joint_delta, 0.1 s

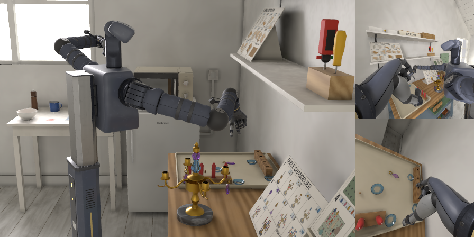R joints 69 41 -68 92 61 -72 13, 614 -190 233, -5 -19 -98, 84 52 -14, 71, tips 15 -12 123, 16 104 124, 6 44 75, -10 40 66, -22 39 59. L joints 41 126 -50 84 21 112 124, 220 463 606, -21 -80 -55, -58 56 -59, 33, tips 15 -14 110, 15 -80 110, 7 -44 74, -9 -40 66, -21 -39 60. Torso joints 746. Base. Camera -622 -1690 829, 49 83 -26, 86 -51 1

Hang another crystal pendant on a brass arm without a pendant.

R529412430457397540527501t501499500i500502500m500500500r500500500l500500500 L500500499500500500500499i500500500m500500500r500500499l500500500 B500500500
